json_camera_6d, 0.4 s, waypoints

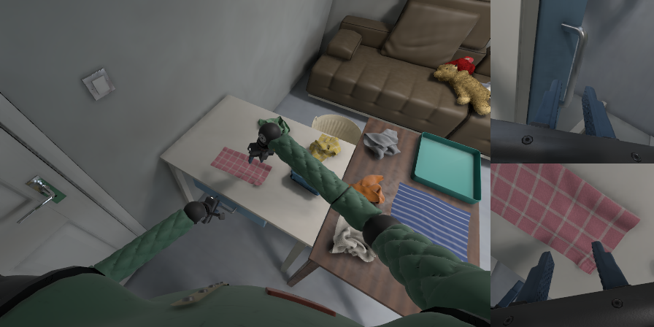R 51 -15 1020, -21 49 85, 95 -9 29, 47. L -132 211 1031, 31 10 95, -44 90 5, 27. Base. Head 6 53. Camera 1688, 0 -59 -81
{"right": {"position": [0.051, -0.015, 1.020], "rotation": [-0.221, -0.868, 0.444, 0.951, -0.092, 0.294], "gripper": 0.047}, "left": {"position": [-0.132, 0.211, 1.031], "rotation": [0.846, 0.427, -0.320, -0.436, 0.899, 0.048], "gripper": 0.027}, "base": [0.000, 0.000, 0.000], "head": [0.098, 0.929]}

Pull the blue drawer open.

{"right": {"position": [0.041, -0.047, 1.030], "rotation": [0.010, -0.810, 0.586, 0.984, 0.113, 0.140], "gripper": 0.048}, "left": {"position": [-0.120, 0.223, 1.067], "rotation": [0.846, 0.426, -0.321, -0.435, 0.899, 0.047], "gripper": 0.027}, "base": [0.000, 0.000, 0.000], "head": [0.098, 0.929]}
